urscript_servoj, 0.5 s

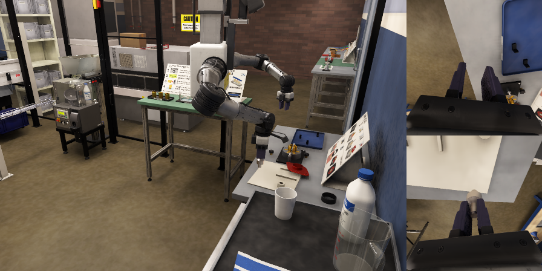R joints 69 86 -101 131 67 -68 50, 306 -398 141, 0 0 -100, -1 -100 0, 13. L joints 78 56 -96 117 76 -78 -62, 441 259 178, 0 -1 -100, 82 -58 1, 30. Torso joints 467. Camera 276 -1651 746, -17 91 -39, 98 19 1
servoj([1.2030, 1.4947, -1.7575, 2.2816, 1.1670, -1.1838, 0.8791]) # right
rq_move(220) # right
servoj([1.3557, 0.9811, -1.6772, 2.0454, 1.3300, -1.3683, -1.0904]) # left
rq_move(173) # left
set_torso([0.467])

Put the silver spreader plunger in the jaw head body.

servoj([1.3553, 1.1115, -1.7300, 2.2468, 1.2725, -1.3602, 1.1831]) # right
rq_move(255) # right
servoj([1.3527, 0.9802, -1.6785, 2.0433, 1.3271, -1.3649, -1.0909]) # left
set_torso([0.469])
